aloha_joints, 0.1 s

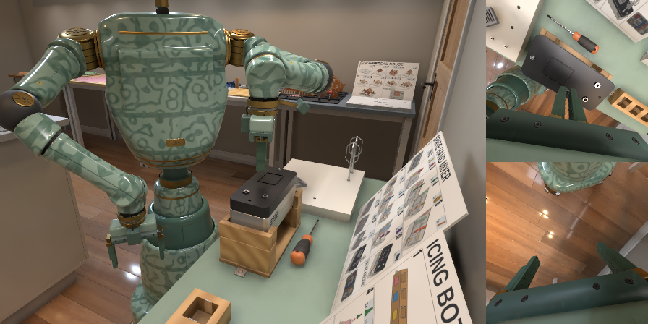R joints 77 24 -125 91 -130 57 -113, 387 -140 717, 0 0 -100, 0 100 0, 110. L joints 80 32 -71 92 122 -126 -13, 508 161 1007, -1 0 -100, 91 -41 -1, 8. Torso joints 357. Base. Camera 1118 -67 1283, -88 27 -38, 29 96 0
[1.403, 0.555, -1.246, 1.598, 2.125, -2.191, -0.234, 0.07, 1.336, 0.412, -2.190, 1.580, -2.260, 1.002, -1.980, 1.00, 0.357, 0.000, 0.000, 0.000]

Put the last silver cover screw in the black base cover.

[1.430, 0.427, -1.239, 1.400, 2.074, -2.176, -0.169, 0.05, 1.339, 0.413, -2.189, 1.584, -2.261, 1.004, -1.979, 1.00, 0.356, 0.000, 0.000, 0.000]
